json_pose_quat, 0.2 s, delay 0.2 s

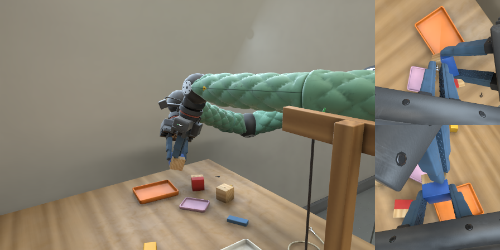R 829 -387 121, 35 60 -72, 93 -18 31, 39. L 839 -357 149, 27 -21 -94, -73 -68 -5, 8. Camera 1170 443 467, -41 -88 -26, -90 43 -5
{"right": {"position": [0.829, -0.387, 0.121], "rotation": [0.107, -0.680, -0.629, -0.360], "gripper": 0.039}, "left": {"position": [0.839, -0.357, 0.149], "rotation": [0.045, 0.902, -0.395, 0.170], "gripper": 0.008}}

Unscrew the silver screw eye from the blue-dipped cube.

{"right": {"position": [0.827, -0.386, 0.121], "rotation": [0.097, -0.697, -0.602, -0.377], "gripper": 0.029}, "left": {"position": [0.838, -0.357, 0.149], "rotation": [0.113, 0.984, 0.051, 0.132], "gripper": 0.000}}
